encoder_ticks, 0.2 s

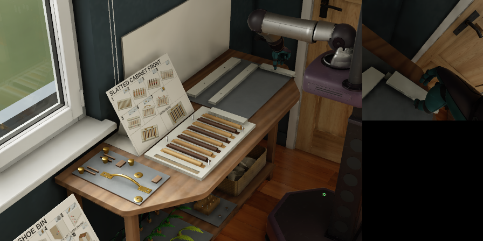R joints -5 90 -55 86 67 18 26, 482 -369 51, 0 -3 -100, 2 -100 3, 44, tips 15 17 124, 24 76 125, 7 77 125, -10 40 66, -21 39 60. Torso joints 797. Base. Camera -543 1997 1382, 47 -69 -55, -83 -56 -1
1988,3067,1421,3023,2809,2253,2349,44,15,17,124,24,76,125,7,77,125,-10,40,66,-21,39,60,797,0,0,2048

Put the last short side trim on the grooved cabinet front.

1987,3082,1419,3011,2808,2259,2364,44,15,18,124,24,77,125,7,77,125,-10,40,66,-21,39,60,797,0,0,2048
